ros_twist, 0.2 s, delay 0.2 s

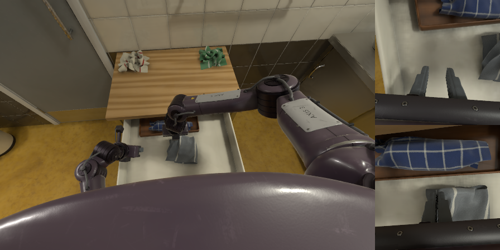R 452 21 76, 22 7 -97, 1 -100 -7, 2. L 391 203 80, 35 -23 -91, -25 -96 15, 29. Base. Camera 119 -6 786, 47 -5 -88, -11 -99 0

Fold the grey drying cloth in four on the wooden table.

right_twist: {linear: {x: -0.005, y: -0.110, z: 0.080}, angular: {x: 0.09, y: -0.05, z: 0.00}}
right_gripper: {position: 0.003}
left_twist: {linear: {x: 0.000, y: -0.002, z: 0.001}, angular: {x: 0.00, y: 0.00, z: 0.00}}
left_gripper: {position: 0.029}
cmd_vel: {linear: {x: 0.000, y: 0.000}, angular: {z: 0.00}}
